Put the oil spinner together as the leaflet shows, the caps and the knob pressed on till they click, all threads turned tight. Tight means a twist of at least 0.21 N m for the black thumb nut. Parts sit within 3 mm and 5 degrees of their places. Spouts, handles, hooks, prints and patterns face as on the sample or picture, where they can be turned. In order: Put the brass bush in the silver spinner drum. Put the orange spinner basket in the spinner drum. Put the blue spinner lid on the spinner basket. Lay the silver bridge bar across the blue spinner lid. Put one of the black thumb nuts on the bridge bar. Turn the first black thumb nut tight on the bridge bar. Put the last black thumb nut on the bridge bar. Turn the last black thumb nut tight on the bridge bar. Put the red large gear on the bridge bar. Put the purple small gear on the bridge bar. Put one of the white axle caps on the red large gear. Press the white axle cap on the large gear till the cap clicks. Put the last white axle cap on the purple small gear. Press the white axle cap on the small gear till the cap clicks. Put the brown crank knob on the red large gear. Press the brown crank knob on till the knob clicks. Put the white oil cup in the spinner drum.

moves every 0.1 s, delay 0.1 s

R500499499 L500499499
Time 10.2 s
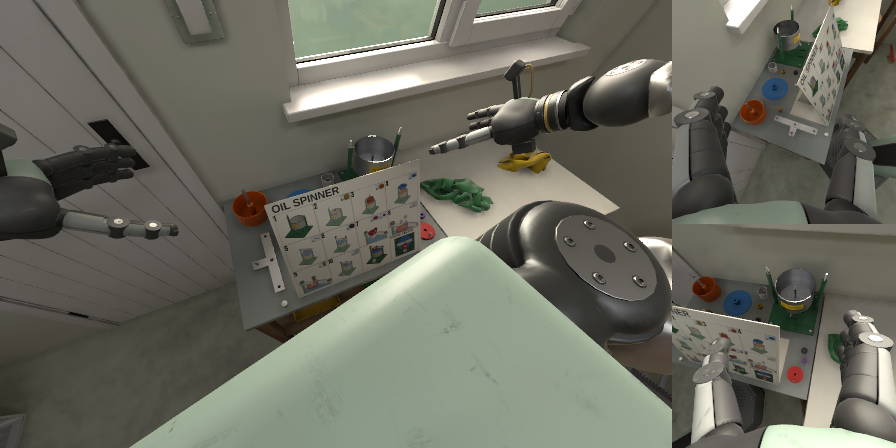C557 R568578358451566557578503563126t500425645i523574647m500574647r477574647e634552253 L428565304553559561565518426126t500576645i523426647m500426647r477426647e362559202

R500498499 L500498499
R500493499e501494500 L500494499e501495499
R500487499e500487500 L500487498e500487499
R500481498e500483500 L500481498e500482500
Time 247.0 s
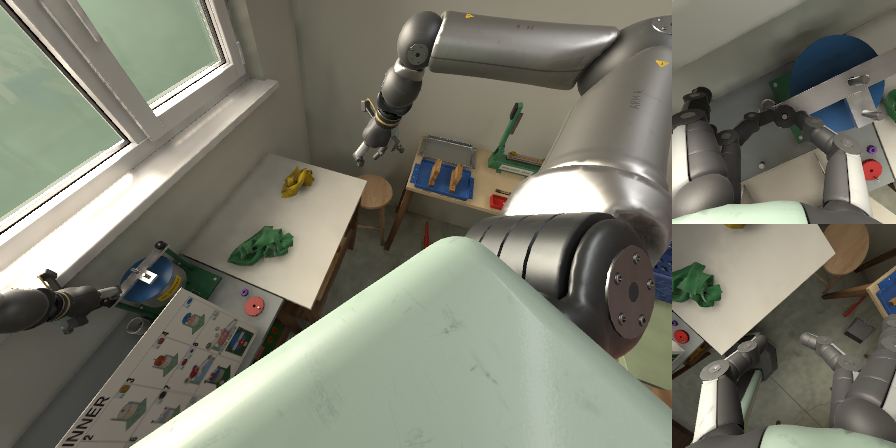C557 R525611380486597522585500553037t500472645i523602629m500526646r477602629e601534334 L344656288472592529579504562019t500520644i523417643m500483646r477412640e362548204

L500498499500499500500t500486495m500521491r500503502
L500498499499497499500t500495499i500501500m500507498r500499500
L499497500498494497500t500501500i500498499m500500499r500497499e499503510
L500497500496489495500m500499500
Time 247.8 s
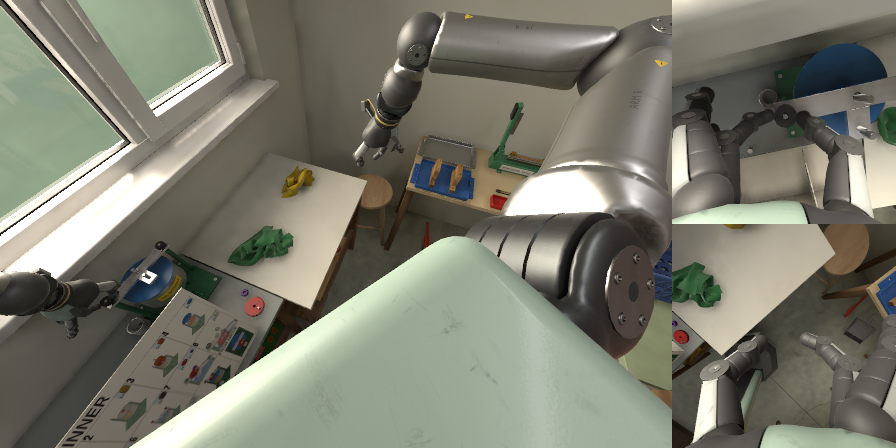C557 R525612380486597522585500553037t500472645i523602629m500526646r477602629e601534334 L344655288474595515556503583024t500523644i523418643m500481646r477414642e363549213

L501498503499443499500r500499499e511507545
L500499502500444500500i500496498m500498500r500493495
L500500502499444500500i500488493m500498500r500490493e516508543
L499502500499443500500i500489493e519499547
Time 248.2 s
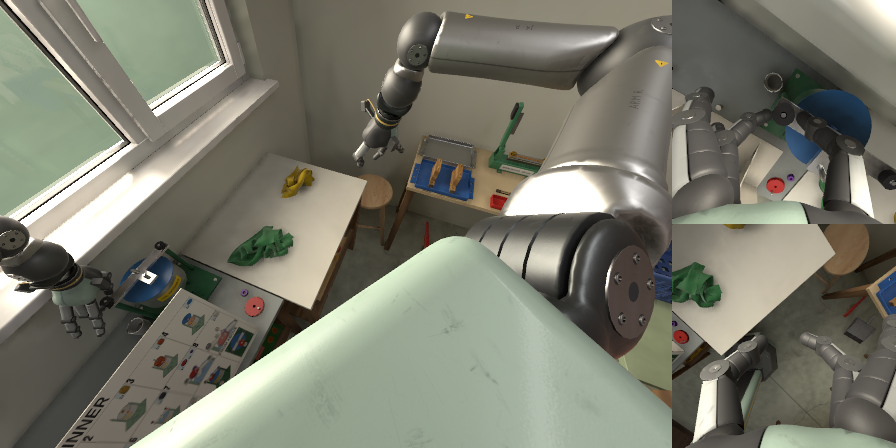C557 R525612379486597522585500553037t500472645i523602629m500526646r477602629e601534333 L344655288475596491478503598027t500524644i523417643m500479646r477418644e366552230

L497501500499447501500t500501500i500489492m500499500r500486490e520498542
Re499498501 L496499499500468501500i500494495r500486490
L499499498500488500500i500494495m500499500r500490493
Li500495496
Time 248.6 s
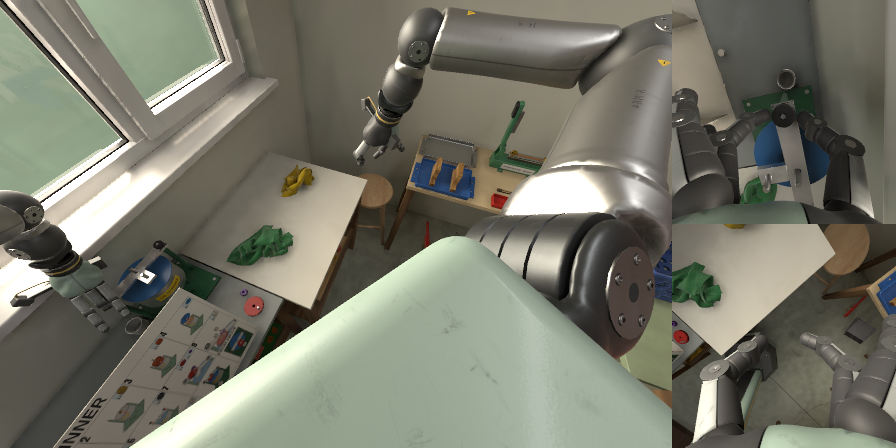C557 R525611379486597522585500553037t500472645i523602629m500526646r477602629e601534333 L343654288486596476420504560029t500524644i523404635m500477646r477408638e373551244

Li500495496r500496496
Lr500495496
Lr500495496
L501499500501502500500t500498500i500499499m500503500
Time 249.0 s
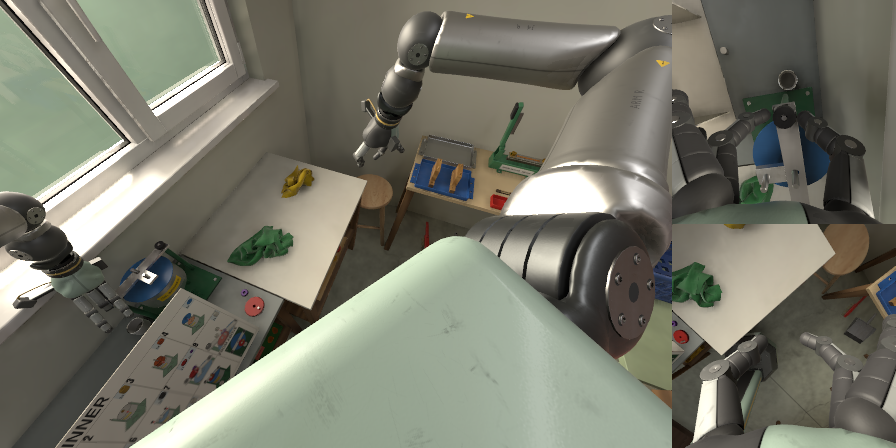C557 R525612379486597522585500553037t500472645i523602629m500526646r477602629e601534333 L343655288487596475419504559030t500525644i523398630m500476646r477400631e373552245

L501499499501505501500t500496500m500504500
L501500499501509501500m500504500
L501500499500512500500t500496500m500504500r500499499
L501499498500523500500t500499500m500504499r500499499
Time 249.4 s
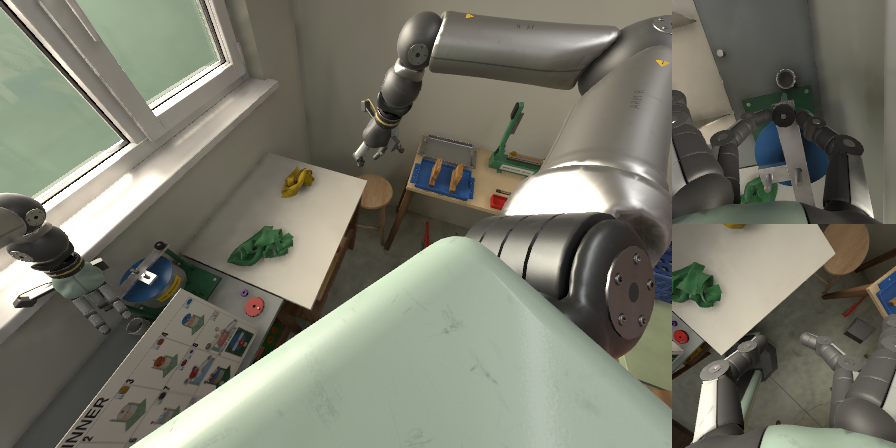C557 R525612379486597522585500553037t500472645i523602629m500526646r477602629e601534333 L343655288485596477424503564025t500522644i523398629m500479646r477398630e372551243

L503499498500541501500t500492497i500504503m500515494r500501501
L503500497500553501500t500485494i500506505m500525489r500504504e487492471
L503500496500557500500t500482493i500506505m500528487r500507506e485500462
L501499496500556500500t500482492i500506505m500528487r500508506e487499459
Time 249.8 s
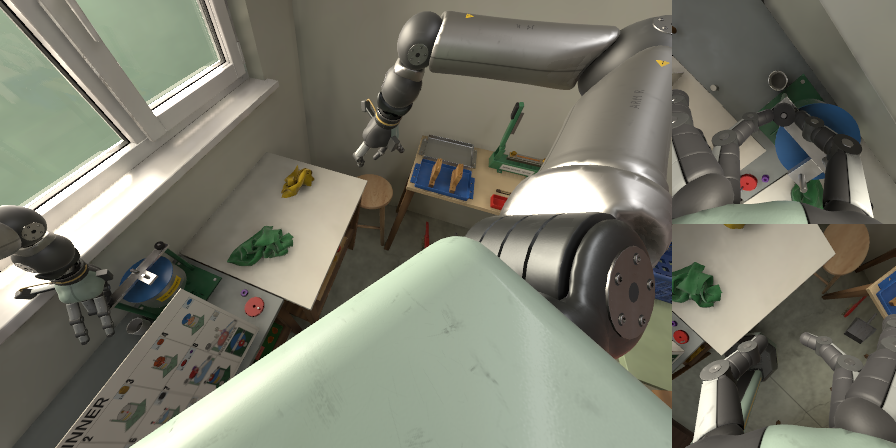C557 R525612379486597522585500553037t500472645i523602629m500526646r477602629e601534333 L344656288473596491479503598020t500520644i523402632m500482646r477401632e367548230

Re497500502 L500499496500557500500t500482493i500506505r500507505
L500499496502555503500i500507505r500506504e490501455
L499500496506553509500i500507504r500507504e491508445
L498499497508542510500i500507504r500507504e495509451
